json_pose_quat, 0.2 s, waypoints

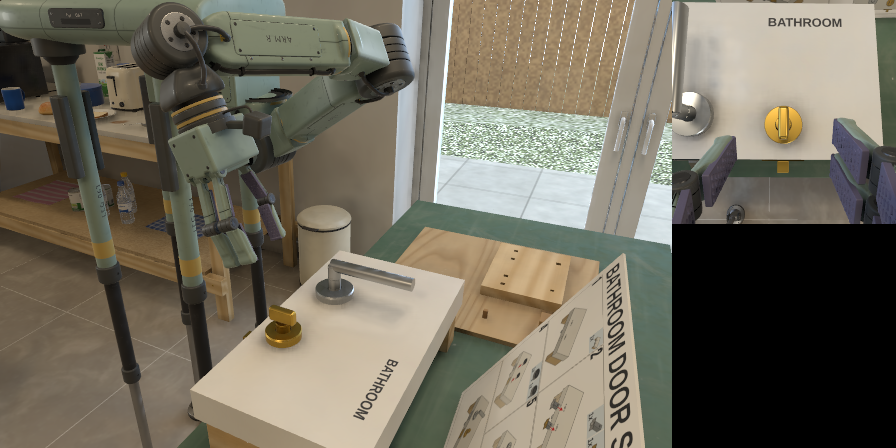R 440 -456 251, 40 -7 -91, -15 -99 0, 66. Base. Camera 710 -949 529, -29 86 -42, 95 32 -1
{"arm": {"position": [0.440, -0.456, 0.251], "rotation": [0.018, 0.975, -0.073, 0.208], "gripper": 0.066}, "base": [0.000, 0.000, 0.000]}

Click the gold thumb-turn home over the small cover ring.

{"arm": {"position": [0.430, -0.455, 0.262], "rotation": [0.016, 0.974, -0.070, 0.214], "gripper": 0.081}}
